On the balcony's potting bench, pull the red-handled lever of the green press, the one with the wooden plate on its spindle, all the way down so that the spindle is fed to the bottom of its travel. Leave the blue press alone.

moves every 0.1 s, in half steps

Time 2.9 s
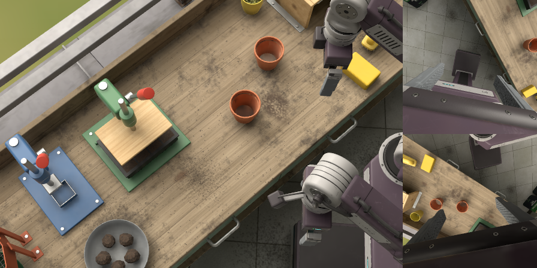C570 R559772381500600500492500400110e605738355 L544781302500600500508500600110e591741269

R501498498 L501498498
R487506491494502501500
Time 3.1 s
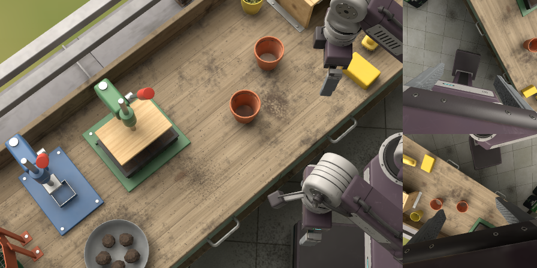C570 R558772381500600500492500400110e605738355 L545781302500600500508500600110e591741269

R466518480484502504500
R444532467475506506500
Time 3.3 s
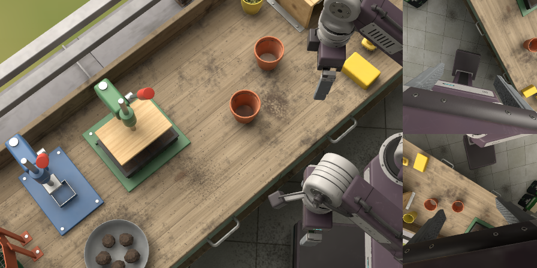C570 R554774378498600493491493401110e603738356 L545781302500600500508500600110e591741269

R425540455466510511500
R408544445455514511500
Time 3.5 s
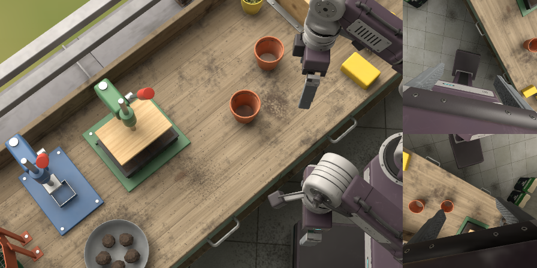C570 R545779373494598480487479403110e600739358 L545781302500600500508500600110e591741269

R398542437447518511500
R395536436443524510500
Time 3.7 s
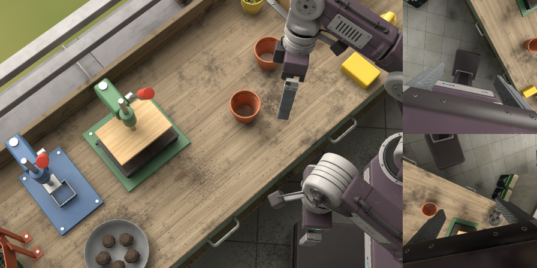C570 R534784367490592462481460410110e594742361 L544781302500600500508500600110e591741269

R398526439440528509500
R402518448442532506500
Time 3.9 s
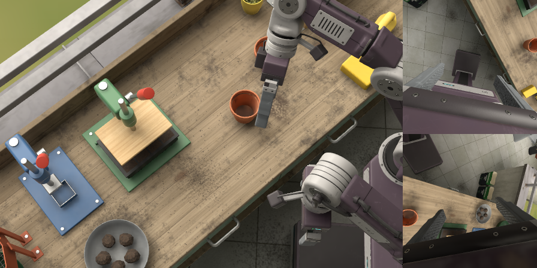C570 R524787361483581444474442423110e589745365 L544781302500600500508500600110e591741269

R407510457443534504500
R411502467443534502500
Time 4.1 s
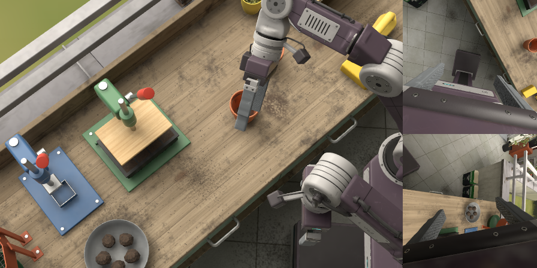C570 R514788357476569432465428440110e585748368 L544781302500600500508500600110e591741269

R414498476442536500500
R415496490444536498500
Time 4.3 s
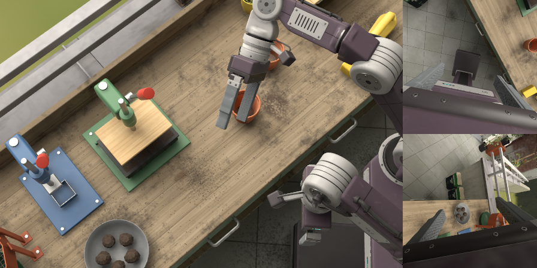C570 R505788355467554423458418461110e581752372 L544781302500600500508500600110e591741269

R416494502445538495500
R419494514447538493500
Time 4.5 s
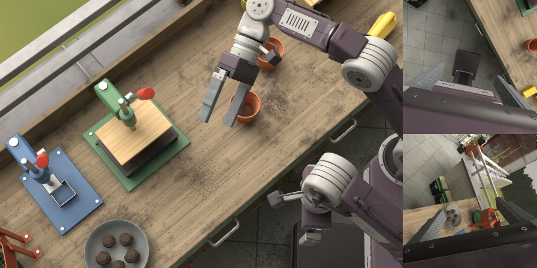C570 R496787355458539418452414483110e578756375 L544781302500600500508500600110e591741269

R423496523446538491500 L503500497
R426500533446538491500
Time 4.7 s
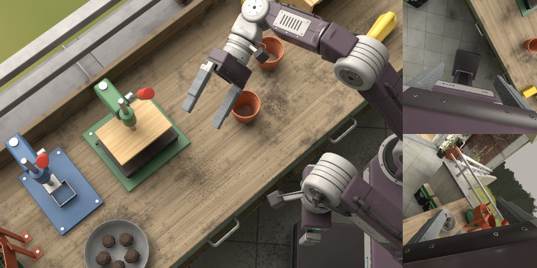C570 R488787358449525418448415506110e575760377 L544781302500600500508500600110e591741269

R429504545446538489500
R434510556446538489500
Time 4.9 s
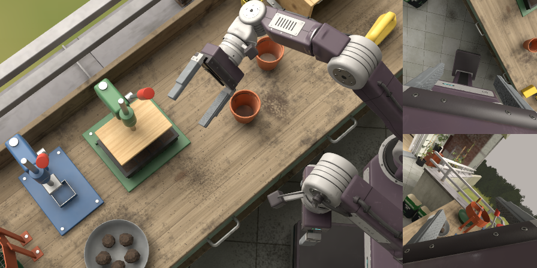C570 R480788364439512422447421529110e573764380 L544781302500600500508500600110e591741269

R437516563447538486500
R443520568449536486500
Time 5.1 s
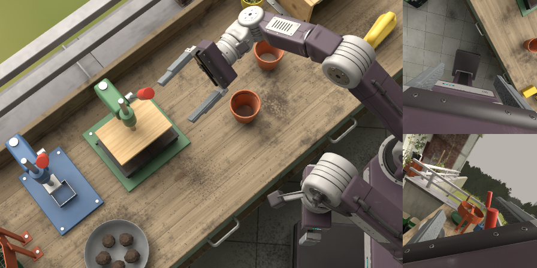C570 R473790370430501429448431550110e571768382 L544781302500600500508500600110e591741269

R452524570451534487500
R463526565458530490500
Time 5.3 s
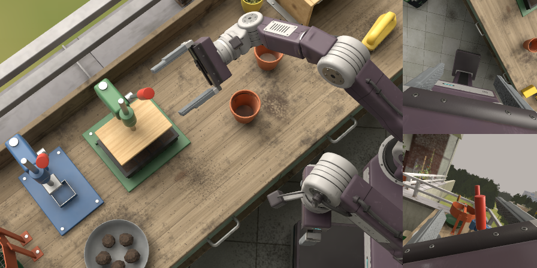C570 R469793378422493438452443567110e569772384 L544781302500600500508500600110e591741269

R472524554467524492500
R484516533480516495500
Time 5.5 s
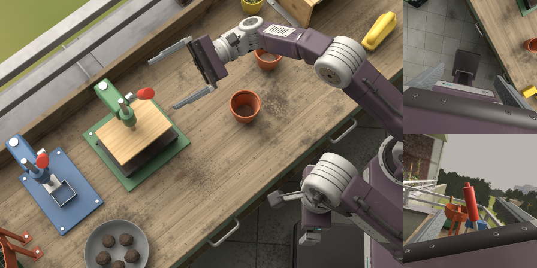C570 R466796383417489445455452576110e568775386 L544781302500600500508500600110e591741268

R495506514491508498500
hold
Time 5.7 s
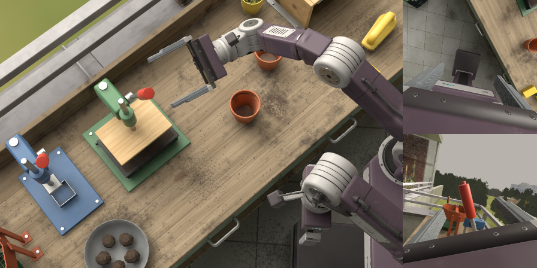C570 R465796384416488446457454578110e568776386 L544781302500600500508500600110e591741268

hold
R501496496
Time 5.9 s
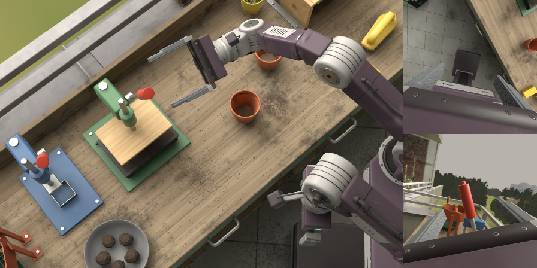C570 R465796384416488447457454578110e568776386 L544781302500600500508500600110e591741268

hold
R499498494500500500486
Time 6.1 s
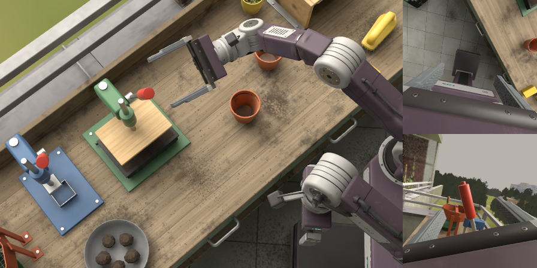C570 R465796384416488447457454578110e568776386 L544781302500600500508500600110e591741269

R483496484
R468492471500500500472
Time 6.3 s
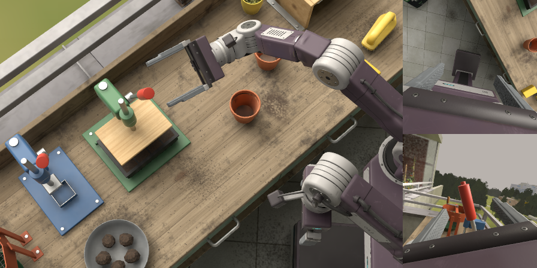C570 R463796382416488446457454577084e567777385 L544781303500600500508500600110e591741269

R455490462
R453490460500500500488
